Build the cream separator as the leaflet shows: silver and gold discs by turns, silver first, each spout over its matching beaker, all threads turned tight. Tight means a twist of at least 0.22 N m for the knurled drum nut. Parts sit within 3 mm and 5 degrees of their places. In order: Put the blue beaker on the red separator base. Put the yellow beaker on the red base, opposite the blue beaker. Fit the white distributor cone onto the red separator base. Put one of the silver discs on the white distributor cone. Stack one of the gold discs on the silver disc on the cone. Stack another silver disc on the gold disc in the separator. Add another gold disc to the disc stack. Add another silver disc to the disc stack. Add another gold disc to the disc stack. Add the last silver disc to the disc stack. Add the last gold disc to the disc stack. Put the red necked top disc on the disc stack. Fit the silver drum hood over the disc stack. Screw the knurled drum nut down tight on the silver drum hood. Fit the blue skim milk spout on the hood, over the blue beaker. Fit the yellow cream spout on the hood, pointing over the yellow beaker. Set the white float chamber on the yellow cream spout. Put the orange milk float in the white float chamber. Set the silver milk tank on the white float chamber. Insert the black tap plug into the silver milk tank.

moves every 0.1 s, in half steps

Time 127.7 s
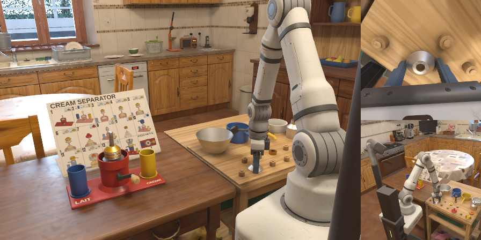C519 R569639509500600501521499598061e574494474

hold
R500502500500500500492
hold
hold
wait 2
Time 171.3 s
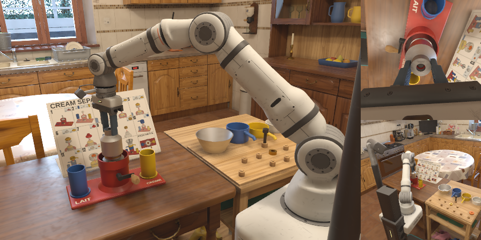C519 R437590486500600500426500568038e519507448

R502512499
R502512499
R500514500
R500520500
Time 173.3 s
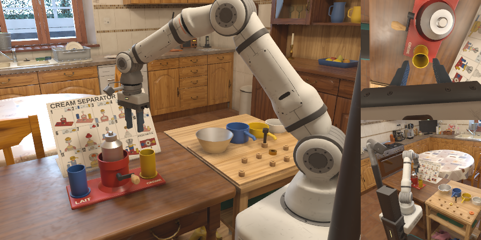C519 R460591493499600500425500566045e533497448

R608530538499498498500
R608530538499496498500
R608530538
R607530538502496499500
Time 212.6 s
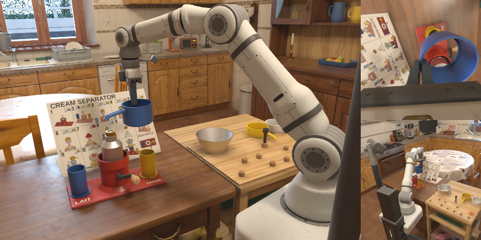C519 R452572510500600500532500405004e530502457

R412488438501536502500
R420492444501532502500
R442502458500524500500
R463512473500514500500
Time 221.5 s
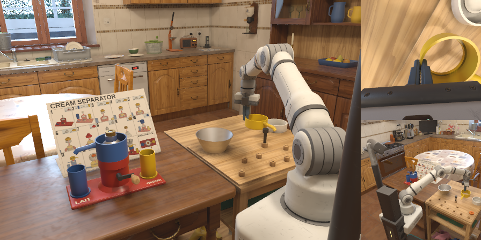C519 R576621598500600500590500457002e579531508

R431430439500480500500
R425446432498476501500
R420454429498476501500
R417462428500474500500
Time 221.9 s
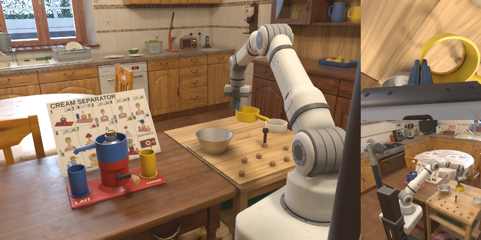C519 R562608585500600500596500471002e572515497

R417466426500474500500
R417470426500474500500
R415474426498474501500
R414478425498474501500
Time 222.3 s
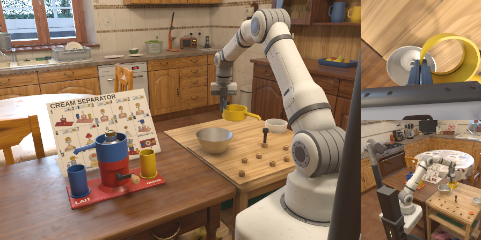C519 R542600568500600501600500492002e565505485

R414478425498474501500
R414476425500474500500
R415476426500474500500
R415478426500474500500
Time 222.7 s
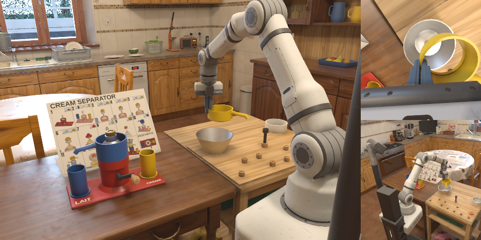C519 R524596553500600501599500510002e559498475

R415478426498474501500
R414478425498474501500
R414478425500474500500
R414478425500474500500
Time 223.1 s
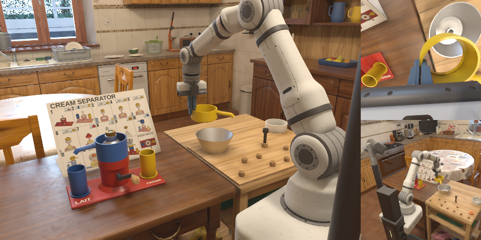C519 R506592538500600500596500529002e553494466

R415478426500474500500
R415476426500474500500
R415476426500474500500
R414478425498474501500
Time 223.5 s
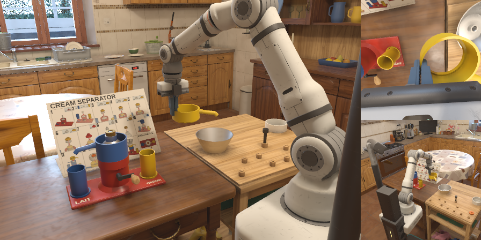C519 R488587522500600501589499546002e547493458

R415478426498474501500
R415478426500474500500
R414478425500474500500
R414478425500474500500
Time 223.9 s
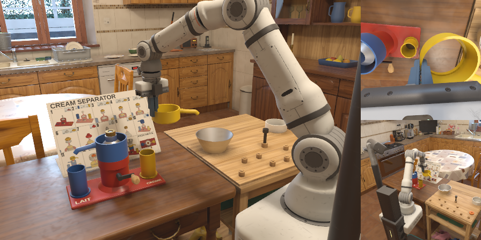C519 R473583509500600501580499560002e540494452

R415478426498474501500
R415478426498474501500
R415478426500474500500
R414478425501474502500
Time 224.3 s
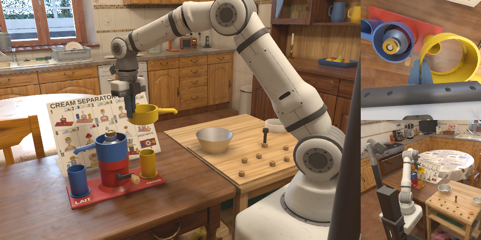C519 R452578492500600500566500575002e532497447

R415478426501474502500
R420484429500476500500
R428494437500478500500
R448510455498484501500
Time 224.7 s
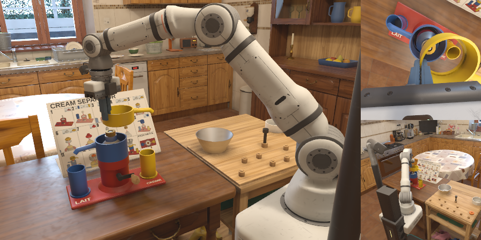C519 R437575479500600500553499585002e522503443

R470522475498490501500
R489518491
hold
hold
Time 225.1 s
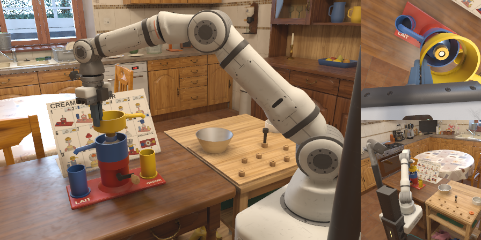C519 R431578474500600499548500588002e518506442

hold
R499508502
R497518503502500499500
R499530502
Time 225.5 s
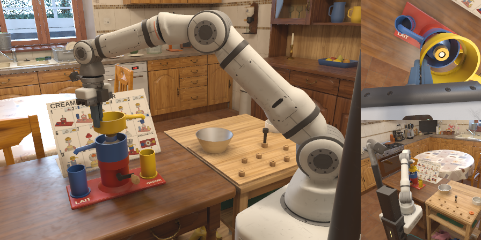C519 R431580474500600500548500588002e518506442

R500536500
R500530500
R500522500
R500516500
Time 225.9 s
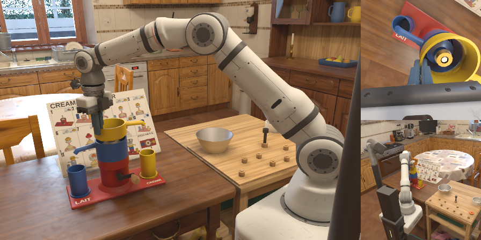C519 R431586474500600500548500588002e517507443

R500514500
R500512500
R500510500
hold
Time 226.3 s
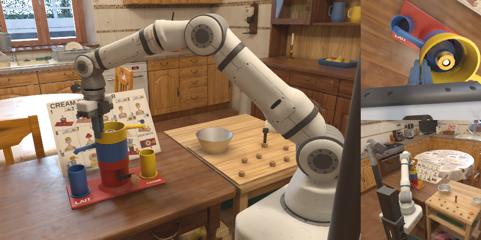C519 R431589474500600500548500588002e516508443

hold
hold
R502500499501500502513
hold
R500500500500500500500
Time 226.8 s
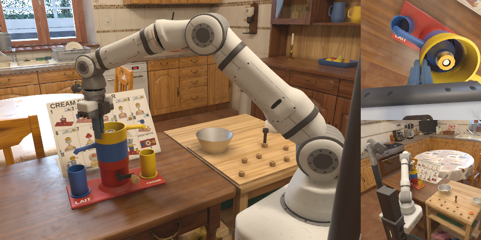C519 R431589474499600500548500588002e517507443

hold
R500500500
hold
R502484499
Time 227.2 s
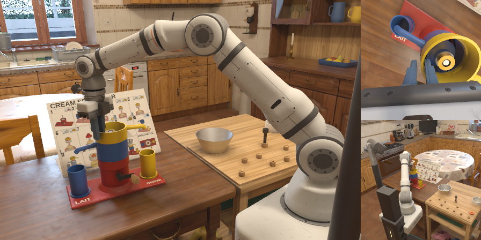C519 R431589474500600500548500588015e516508443

R500458500
R515442510
R541444526
R569464545
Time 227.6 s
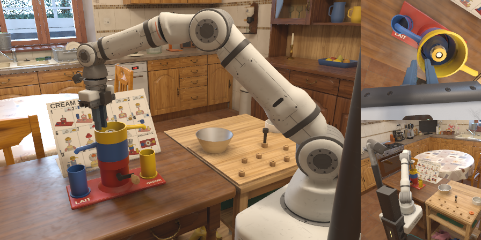C519 R433581475500600500548500588015e520504443

R585490559
R593512563500500500504
R593522563
R593524563
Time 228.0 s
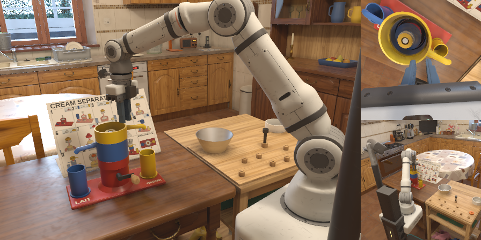C519 R450580487499600500548500588019e532496446

R593522565
R593522565
R593522565
R595524563
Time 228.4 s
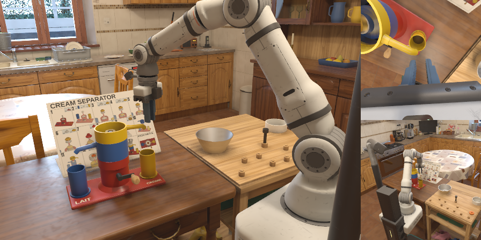C519 R472585502499600500548500588019e542492450

R595522563
R593522565
R593522565
R593522563
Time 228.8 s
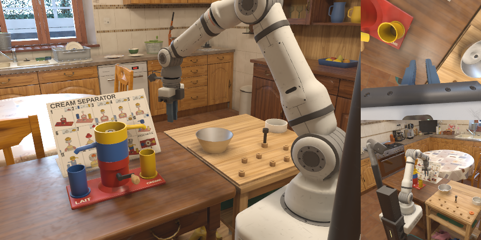C519 R492590515499600500548500588019e550490455

R593522563
R593522563
R593524565
R593522565
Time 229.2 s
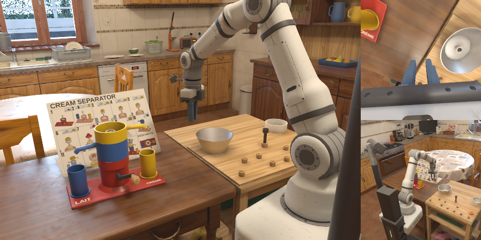C519 R511595529499600500548500588019e556490460

R593522565500498500500
R593522565
R593522565
R593522563
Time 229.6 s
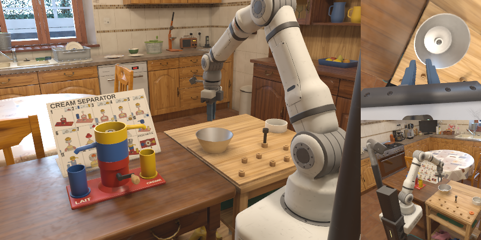C519 R528599540499600500547501588019e563493468

R593522563
R593522563
R593522565
R593522565
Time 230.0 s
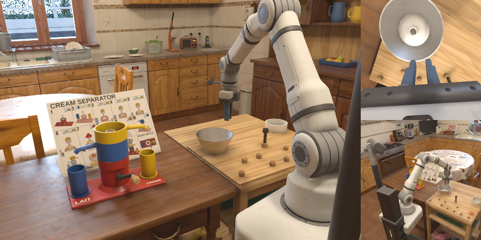C519 R547604553499600500547501588019e570497477

R593524565
R593524563
R593522563
R593522565
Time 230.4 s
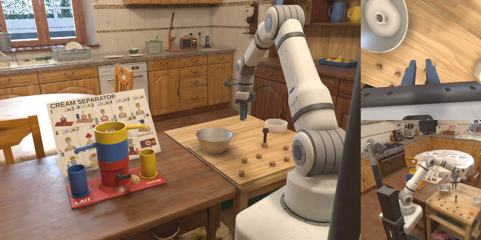C519 R567609566499600500547501588019e577504487

R593522565
R593522565
R593522565
R593522565
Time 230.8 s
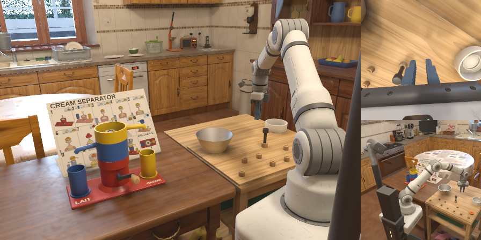C519 R586613580499600500547501588019e586515497

R593524565
R588526562
R580532556
R562536543
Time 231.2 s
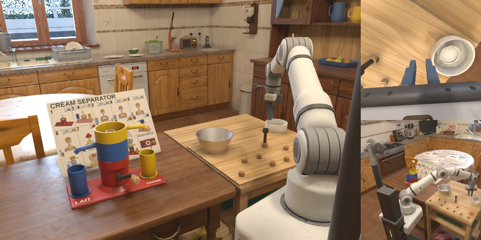C519 R607619594499600500547501588019e595530507

R536540525
R516532512
hold
hold
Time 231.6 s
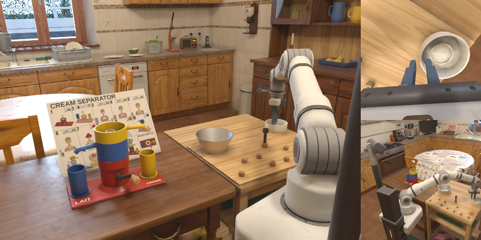C519 R612626598500600500547500588019e598538510

hold
hold
R500500500
R500504500
R502520499500498500500
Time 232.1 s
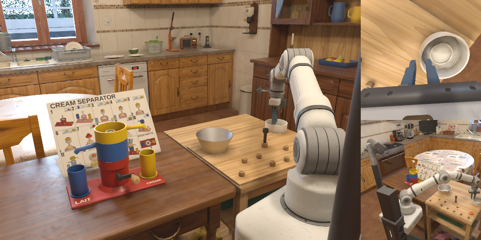C519 R612626598500600500547500588019e598538510

R502538499
R501542498
R500532500
R500516500
